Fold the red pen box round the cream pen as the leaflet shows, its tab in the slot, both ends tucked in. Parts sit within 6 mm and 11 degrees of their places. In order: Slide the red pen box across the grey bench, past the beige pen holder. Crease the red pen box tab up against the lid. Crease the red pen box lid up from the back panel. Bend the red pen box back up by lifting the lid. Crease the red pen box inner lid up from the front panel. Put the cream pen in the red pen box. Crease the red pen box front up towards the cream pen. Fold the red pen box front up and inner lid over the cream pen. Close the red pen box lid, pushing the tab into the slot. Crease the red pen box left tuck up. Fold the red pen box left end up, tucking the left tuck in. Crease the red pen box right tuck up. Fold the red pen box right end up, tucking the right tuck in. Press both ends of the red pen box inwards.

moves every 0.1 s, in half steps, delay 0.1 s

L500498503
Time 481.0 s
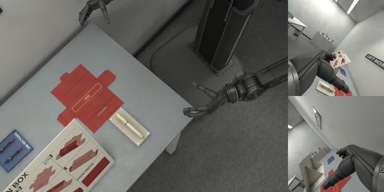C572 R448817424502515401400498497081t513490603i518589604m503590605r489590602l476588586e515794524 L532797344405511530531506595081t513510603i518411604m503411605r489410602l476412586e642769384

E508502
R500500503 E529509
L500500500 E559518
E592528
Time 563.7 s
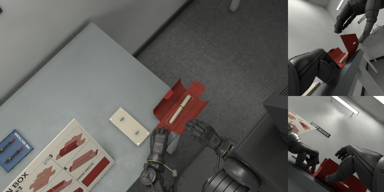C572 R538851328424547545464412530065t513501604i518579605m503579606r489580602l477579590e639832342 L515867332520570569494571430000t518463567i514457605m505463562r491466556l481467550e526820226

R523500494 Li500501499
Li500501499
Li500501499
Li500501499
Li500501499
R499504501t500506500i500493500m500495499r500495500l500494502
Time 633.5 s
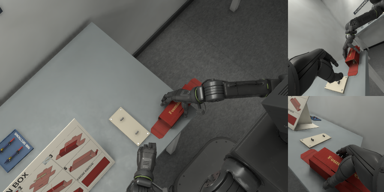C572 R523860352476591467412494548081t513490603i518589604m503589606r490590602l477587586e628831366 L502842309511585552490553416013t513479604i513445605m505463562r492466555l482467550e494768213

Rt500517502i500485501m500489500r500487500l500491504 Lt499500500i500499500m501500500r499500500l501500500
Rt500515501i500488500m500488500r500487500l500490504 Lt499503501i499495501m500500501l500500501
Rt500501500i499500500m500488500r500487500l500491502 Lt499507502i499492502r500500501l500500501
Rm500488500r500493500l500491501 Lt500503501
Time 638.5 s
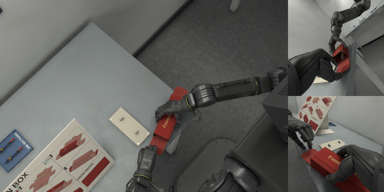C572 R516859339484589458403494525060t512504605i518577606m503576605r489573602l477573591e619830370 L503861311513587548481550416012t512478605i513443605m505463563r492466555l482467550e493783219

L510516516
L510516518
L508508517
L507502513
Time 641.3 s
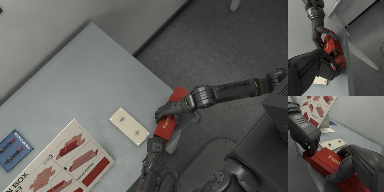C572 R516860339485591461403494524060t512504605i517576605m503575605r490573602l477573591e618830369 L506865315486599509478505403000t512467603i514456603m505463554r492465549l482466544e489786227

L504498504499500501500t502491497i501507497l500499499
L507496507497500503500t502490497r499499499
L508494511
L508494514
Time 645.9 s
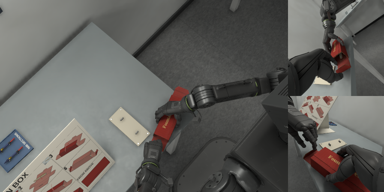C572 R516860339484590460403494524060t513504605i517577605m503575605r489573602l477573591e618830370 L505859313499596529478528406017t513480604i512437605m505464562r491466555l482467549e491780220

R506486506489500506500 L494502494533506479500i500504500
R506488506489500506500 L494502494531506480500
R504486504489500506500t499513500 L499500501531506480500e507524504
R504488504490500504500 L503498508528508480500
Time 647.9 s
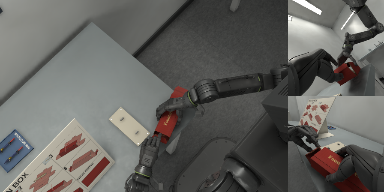C572 R517856340480585451404492525060t512504605i517577605m503575605r490573602l477573591e621829373 L508851321531549582487587453015t512480605i512441605m505464562r491466555l482467550e496797226

hold
hold
hold
Li502505500
Li502503501
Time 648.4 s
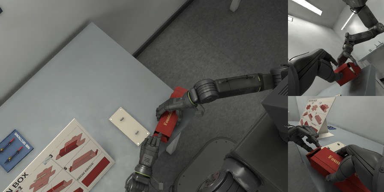C572 R517856340480585451404492525060t512504605i517577605m503575605r490573602l477573591e621829373 L508851322531548582487588453014t513480605i512441605m505464562r491466555l482467550e496797227

Li502503500
Lt500498499i502504500
Li502505500
hold
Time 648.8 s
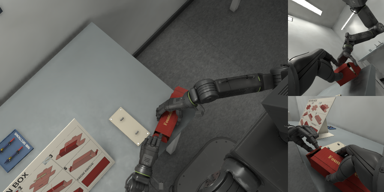C572 R517856340480585451404492525060t513504605i517577605m503575605r490573602l477573591e621829373 L508851322531548582487588453011t513479604i515446606m505464562r491466555l482467550e496797227

Li501505499
Li501506498
Lt500499501i501506499
Lt500500501i501505499
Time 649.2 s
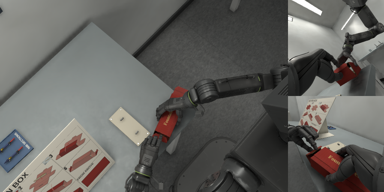C572 R517856340480585451404492525060t513504605i517577605m503575605r490573602l477573591e621829373 L508851322531548582487588453008t512479604i517452605m505464562r491466555l482467550e496797227

Li500505499
Lt500500501
Li500503499
Lt500499500
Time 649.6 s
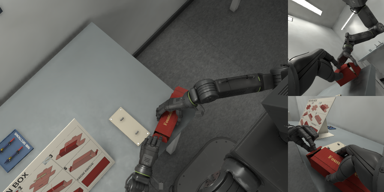C572 R517856340480585451404492525060t513504605i517577605m503575605r490573602l477573591e621829373 L508851322531548582487588453006t512480605i517457604m505464562r491466555l482467550e496797227

Lt500501499
L503500500t500502499
R501500499501500499500 L501502499499500501500t500503499
R501502499 L501506499497500500500
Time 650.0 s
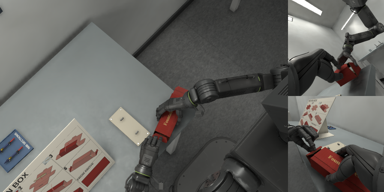C572 R517856340480585451404492525060t513504605i517577605m503575605r490573602l477573591e621829373 L508851321531548582487588453007t512481605i518459603m505464562r491466555l482467550e496797227

R500504497506500497500 L501510499494500500500t501499500i500499500
R500506497507500496500 L503512500492500500500t501497500
R501508496510500496500 L501516501490500501500t500497500i499498500
R501508496510500496500 L503516503489500503500t500496500
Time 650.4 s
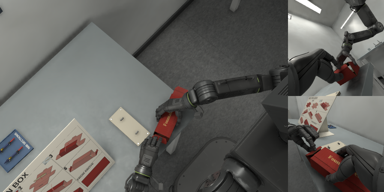C572 R517857340482586453403493525060t513504605i517577605m503575605r490573602l477573591e620829372 L508853321531551580487586450007t513481604i517458603m505464562r491466555l482467550e496797227

R500508494510500496500 L503516503490500501500
R500506494508500497500 L503514503492500500500t501496500i500501499
Li501503499
hold
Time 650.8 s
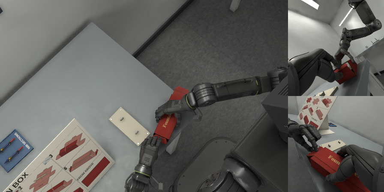C572 R516859339484589458403494524060t513504605i517577605m503575605r490573602l477573591e619830370 L508856322531555577487583446005t513478605i517457603m505464562r491466555l482467550e495797227

Lt501500501
Lt500502501i500503500
Lt500505501
Rr499499500 Lt500507500
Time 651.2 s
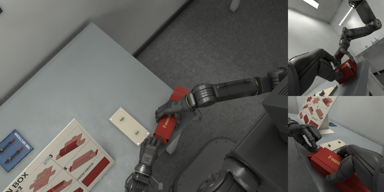C572 R516859339484590459403494524060t513504605i517577605m503575605r490573602l477573591e619830370 L508856322531556577487583445004t513478605i518459603m505464562r491466555l482467550e495797227

Lt500508500i499500500
Lt500502499i500497500
Lt500496499i500497500
Lt500494499i500497500
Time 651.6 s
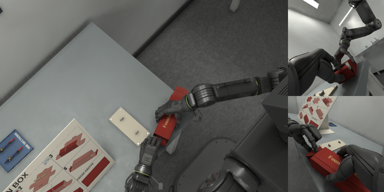C572 R516859339484590459403494524060t513504605i517577605m503575605r489573602l477573591e619830370 L508856322531556577487583445011t513485605i517459603m505464562r491466555l482467550e495797227

Lt500495499i500497501
Lt500493499
Lt500492499i500501500
Lt500493500i500503500
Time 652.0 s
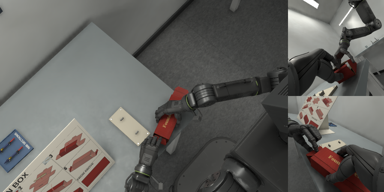C572 R516859339484590458403494524060t513504605i517577605m503575605r489573602l477573591e619830370 L508856322531556577487583445007t513480604i517456604m505464562r491466555l482467550e495797227

hold
Lt500496500
Lt500500501i500505498
Lt499503500
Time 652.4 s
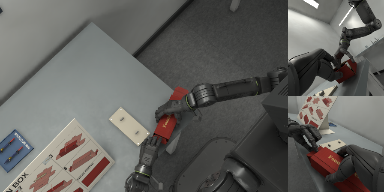C572 R516859339484590458403494524060t513504605i517577605m503575605r489573602l477573591e619830370 L508856322531556577487583445004t513477605i517457604m505464562r491466555l482467550e495797227

Lt499506500i500503499
Lt499507499i501500499
Lt501498499i500498500
Li500497500
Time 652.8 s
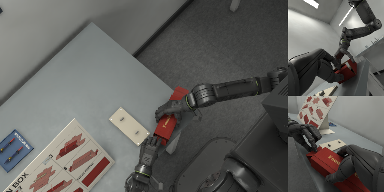C572 R516859339484590459403494524060t513504605i517577605m503575605r489573602l477573591e619830370 L508856322531556577487583445009t512484605i518460602m505464562r491466555l482467550e495797227

Lt501494499
Lt501494500i499499501
Rt500512500i501492501r501498500 Lt501494500i499501500
Lt501494500i499503499
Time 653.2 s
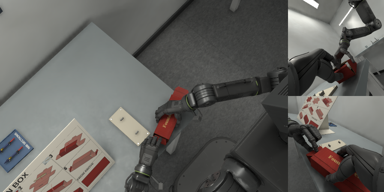C572 R516859339484590458403494524060t513504605i517577605m503575605r489573602l477573591e619830370 L508856322531556577487583445006t513479605i517457604m505464562r491466555l482467550e495797227

L504498501t501496500i500504499
L506496503503500500500t501499500
R503500500 L504496504t500502500
L506496506504500499500t500504500
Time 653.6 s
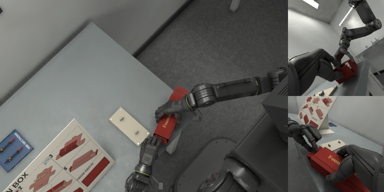C572 R516859339484590458403494524060t512504605i518577605m503575605r490573602l477573591e619830370 L508856322531555577487583446005t513479605i517459603m505464562r491466555l482467550e495797227

R503502500501500499500 L506496506t499505500
L506496506500500500500i501498500
R501500499 Lt500501499
R501500499 Lt500497499i500498500
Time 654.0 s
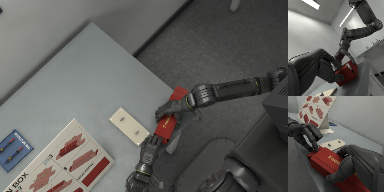C572 R516859339484590459403494524060t512504605i518577605m503575605r490573602l477573591e619830370 L508856323532554578487584447010t512485605i517459603m505464562r491466555l482467550e496798228

Lt501493499
Lt501490499
hold
Lt501492499
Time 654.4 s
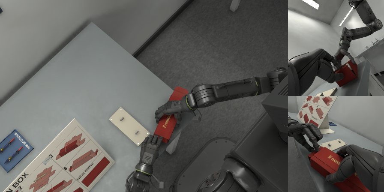C572 R516859339484590459403494524060t512504605i518577605m503575605r490573602l477573591e619830370 L508856323531555578487583446006t513479605i517458603m505464562r491466555l482467550e495798228

Lt500495500
Lt499498500i500497501
R503500500503500500500 Lt499504500i496483502
R501502499 L501498501497500500500
R501502499503500500500 L501496501t499504500i495484502
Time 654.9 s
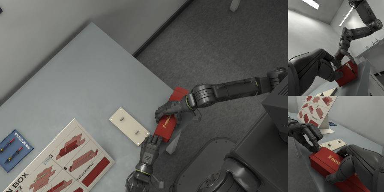C572 R516859339484590459403494524060t512504605i518577605m503575605r490573602l477573591e619830370 L508856323531555578487583446005t513477605i517455603m505464562r491466555l482467550e495798228

R501504499503500500500 L501494501500500500500t500501500i498495501
L503492500
R501502499503500500500t502512500i499492500 L504492501503500500500i500501500
R501502499501500499500
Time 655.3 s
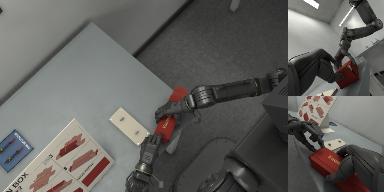C572 R516860339485591461403494524060t512504605i518577605m503575605r490573602l477573591e618830369 L508855323532555577488583446016t512481605i513441606m505464562r491466555l482467550e495797227

L506496506500500500500
L506498509497500500500t501497500
L506498511494500500500t501496499
L506500511493500501500t501495499
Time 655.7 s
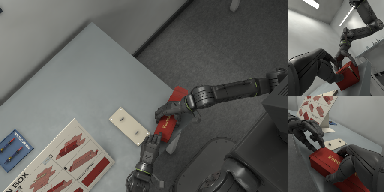C572 R516860339485591461403495524060t513504605i517576605m503575605r490573602l477573591e618830369 L509854323532555577488583446018t512483605i513441605m505464562r491466555l482467550e495797227

L507502513
L507502510496500501500t502494499
Lt502493499
Lt502493500
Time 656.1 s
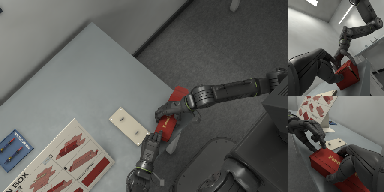C572 R516860339485591462403495524060t512504605i517576605m503575605r490573602l477573591e618830370 L509855325531558575487581443018t512483604i513441605m505464562r491466555l482467550e495797228

Lt502492500
hold
Lt502492499
L504498501500498500500
Rt504513500m501498500r500499500 L500492489496498501500t503492499
L496486479492492500500t503492499
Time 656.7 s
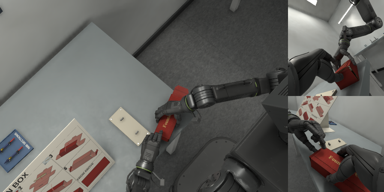C572 R516860339485591462403495524060t512504605i517576605m503575605r490573602l477573591e618830370 L509855324531559575487581442016t512481605i513441605m505464562r491466555l482467550e495797227

L494480477483484497500t503492499
L497476480476474496500
L500472480472468494500t499502500
L500468480470464493500t498505501
